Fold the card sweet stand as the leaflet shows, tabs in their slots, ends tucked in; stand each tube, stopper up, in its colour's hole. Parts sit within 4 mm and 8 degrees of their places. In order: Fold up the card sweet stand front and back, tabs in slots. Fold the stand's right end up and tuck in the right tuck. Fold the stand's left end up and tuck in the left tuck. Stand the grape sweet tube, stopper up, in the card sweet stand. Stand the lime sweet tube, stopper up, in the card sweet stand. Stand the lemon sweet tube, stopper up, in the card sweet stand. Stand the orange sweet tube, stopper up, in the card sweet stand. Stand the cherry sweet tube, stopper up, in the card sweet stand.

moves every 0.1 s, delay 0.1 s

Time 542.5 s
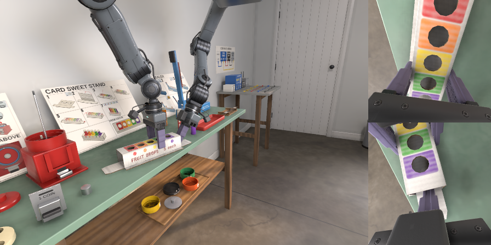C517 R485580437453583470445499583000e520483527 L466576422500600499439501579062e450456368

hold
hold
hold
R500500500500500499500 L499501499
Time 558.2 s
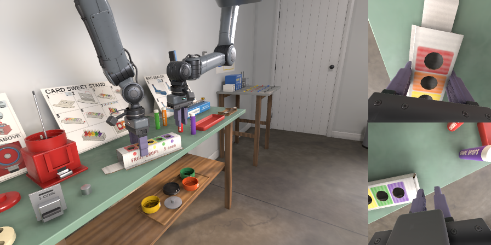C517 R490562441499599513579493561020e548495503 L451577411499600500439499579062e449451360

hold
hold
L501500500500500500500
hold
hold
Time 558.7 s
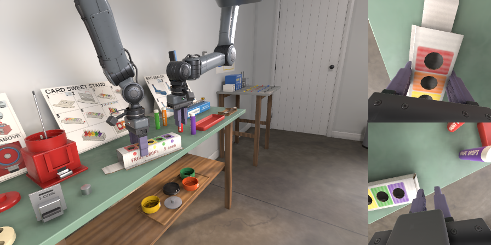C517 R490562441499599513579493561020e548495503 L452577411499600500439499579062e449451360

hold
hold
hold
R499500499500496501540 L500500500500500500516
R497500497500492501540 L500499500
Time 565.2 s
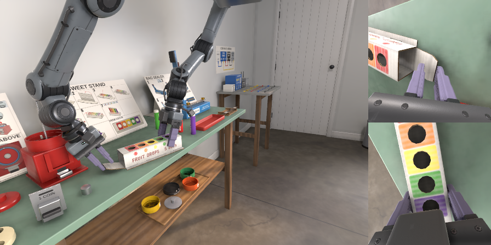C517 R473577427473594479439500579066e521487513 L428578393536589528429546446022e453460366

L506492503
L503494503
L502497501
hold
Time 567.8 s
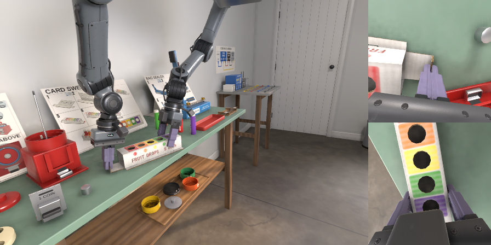C517 R473577427473594479439500579066e521487512 L428581393485598488422481440002e457458352

hold
L501501500500501500518
hold
hold
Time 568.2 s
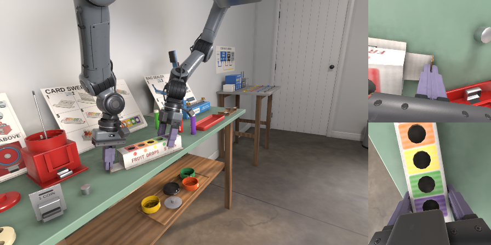C517 R473577427473594479439500579066e521487512 L428582393484598487423479440002e457458353

hold
hold
hold
L501499501
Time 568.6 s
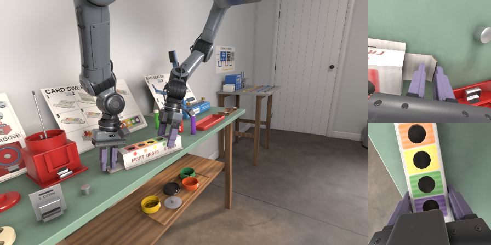C517 R473577427473594479439500579066e521487512 L428582392483598487423479440020e457458352

L500491500502500498500
L497483498504500495500
L490484493505500494500
L486490489504500495500
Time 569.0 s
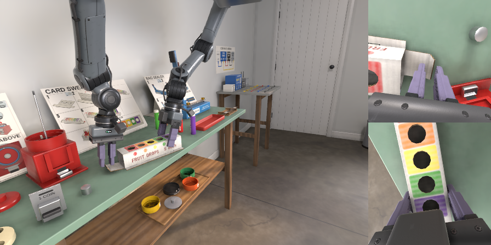C517 R473577427473594479439500579066e521487512 L427578392487599490422483440020e457455350

L486499489504500496500
L488507490503500496500
L493513494
L498514499
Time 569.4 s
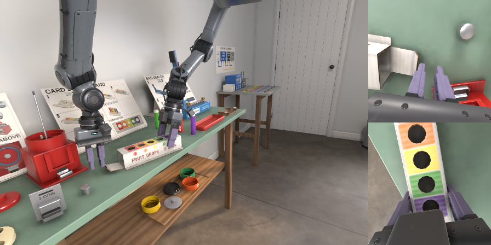C517 R473577427473594479439500579066e521487512 L421578387494600495421493439020e456454348

L501510501
hold
L500500500
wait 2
L501498500
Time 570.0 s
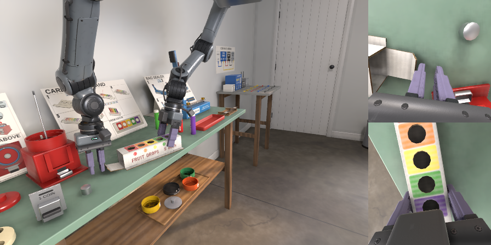C517 R473577427473594479439500579066e521487512 L421581387494600495421493439020e456456351

L501496500
L504496503e498496499
L507498505e498497499
L507496505
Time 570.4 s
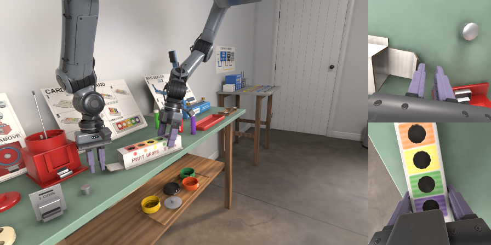C517 R473577427473594479439500579066e521487512 L422579388494600495421493439020e456455350

L506492505
L507491505
L508492507
L510493508
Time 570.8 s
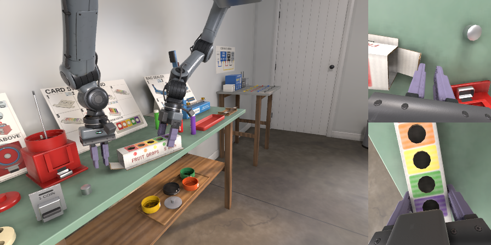C517 R473577427473594479439500579066e521487512 L424576390494600495421492439019e456453348

L510495508
L510496507
L510497508
L510498507
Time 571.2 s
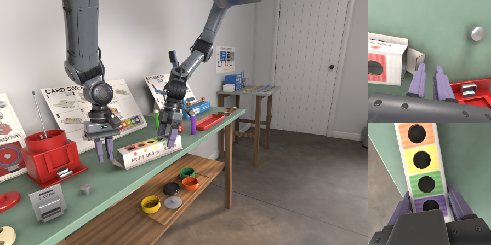C517 R473577427473594479439500579066e521487512 L428573392494600495421492439019e456452347

L509498507
L509499506
L507501505
L506502504
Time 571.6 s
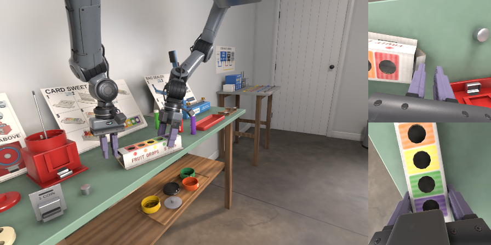C517 R473577427473594479439500579066e521487512 L431571395494600495421492439020e456452346

L506502504
L505502503
L503501501
L501498500
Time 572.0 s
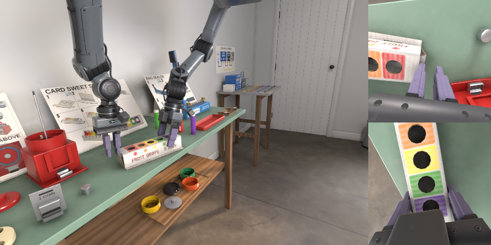C517 R473577427473594479439500579066e521487512 L433571396494600496421493439020e456452346

L501495500
L498495498
L495497497
L493500495
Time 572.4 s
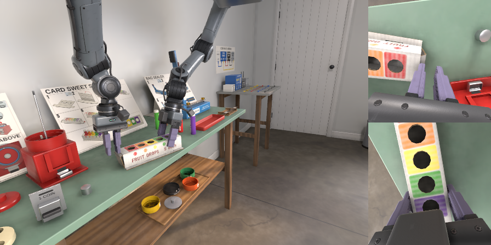C517 R473577427473594479439500579066e521487512 L433569396494600495421493439020e456451345

L493504494
L495507496
L499510499
L504508503
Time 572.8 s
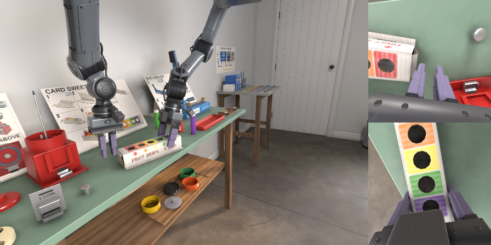C517 R473577427473594479439500579066e521487512 L430571394494600495421493439020e456452346

L507504505
L508501507
L508501507
L506501505
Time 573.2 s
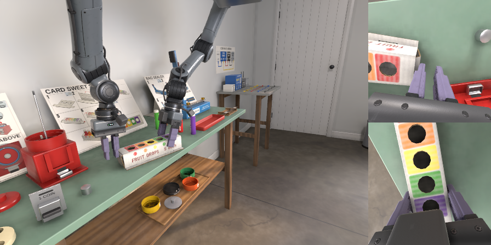C517 R473577427473594479439500579066e521487512 L431573395494600495421492439019e457453347

L503501503
L499499499
L495495496e497493498
L495485496
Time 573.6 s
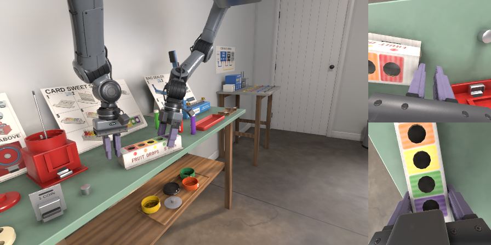C517 R473577427473594479439500579066e521487512 L432573396494600495421492439020e457453346

L497478498
L499479499
L499484500
L500491500
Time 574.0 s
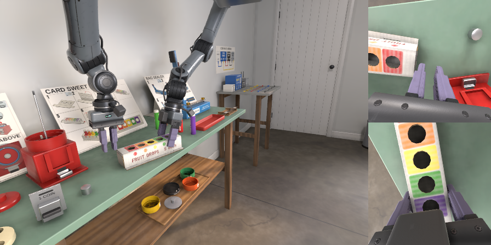C517 R473577427473594479439500579066e521487512 L431565395494600496421493439020e456449343

hold
hold
hold
R500500500
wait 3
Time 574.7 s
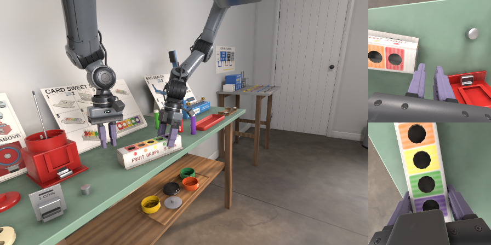C517 R473577427473594479439500579066e521487512 L431562395494600495421493439020e456448342

R500500500500500500512 L500500500500500500532
hold
hold
hold
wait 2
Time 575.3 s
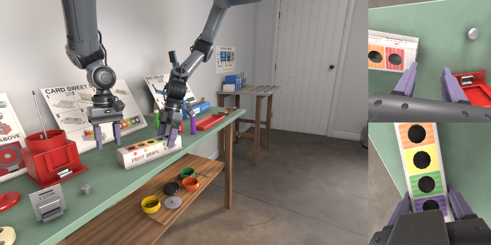C517 R473577427473594479439500579073e521487512 L431562395494600495421493439052e456447342

R500496500 L500496500
R500487500 L500486500
R500477500 L502478503501502500500
R499466499 L509477509502507499500
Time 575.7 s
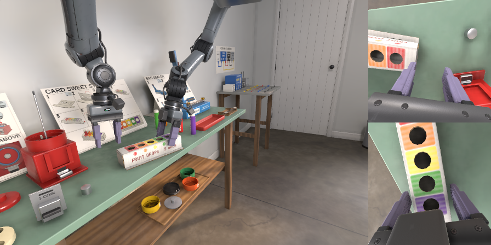C517 R473574427473594479439500579078e522487513 L431560395494600496421493439052e456446341

R502460499 L516483515503512499500
R506457499500499500500 L520492520503515499500
R515463496500497500500e511504502 L522499522503517499500
R532478491500495500500e510504502 L523501524504518499500
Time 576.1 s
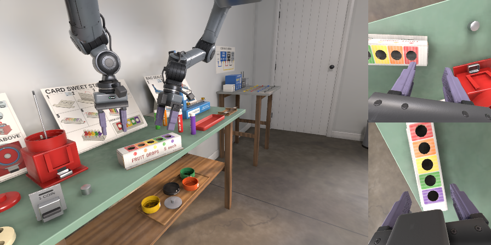C517 R474557426473594479438500579078e525488517 L437552401495600500412496453052e456444339

R545491486500493500500e510503502 L524501522504518499500
R551497484501491499500e508502502 L524501522504518499500
R549498485501491500500 L523500523504517499500
R544498487500492500500 L523500522504517499500
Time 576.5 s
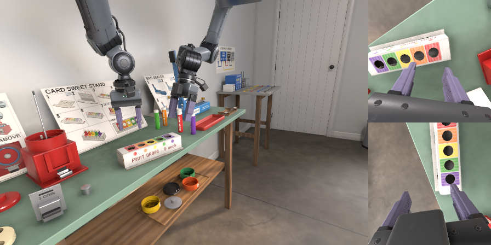C517 R491551421475594476431500572078e529489518 L448553411497600507402499479052e456445341

R538499490500494500500 L524500522504517498500
R529499491500495500500 L524500523504518498500e495504511
R518499494 L522500522504518499500e495504511
R509500497500498499500 L522500522504517499500e496506512
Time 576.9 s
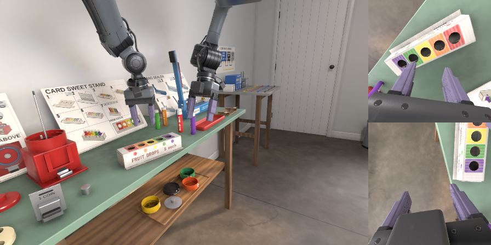C517 R508550416477594474424499565078e529489517 L458553420502599513400502505052e454448345

L524500522504517499500e496506513
L524500522504518499500
L523500522504518499500
L523500522504517499500
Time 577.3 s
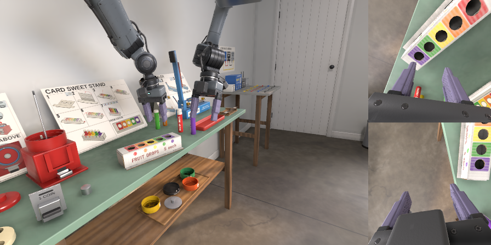C517 R510550415478594474423500563078e530490517 L469553430508598517405502532052e453451351

L523500521504516499500
L521500519504515499500
L518500516503513499500
L514500512502510499500
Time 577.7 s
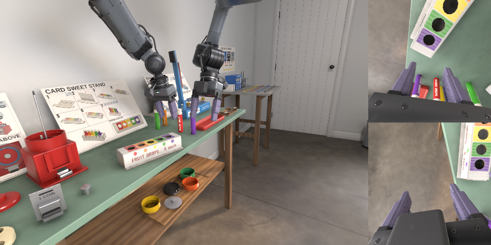C517 R510550415479594474423500563078e530490517 L479553439514597521416500555052e452454359

L509500508502507499500
hold
L501500501
hold
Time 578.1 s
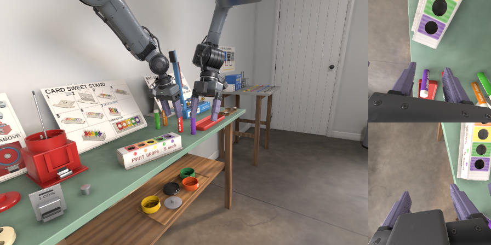C517 R510550415479594474423500563078e530490517 L483553443518596521423500564052e451455362

hold
B499498497
B494491485
B486481467
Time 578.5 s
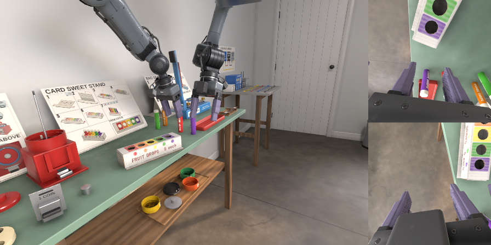C517 R510550415478594474423500564078e531490517 L483553443518596521423500564052e451455363

B479472451
B475468444
B476469446
B481475456
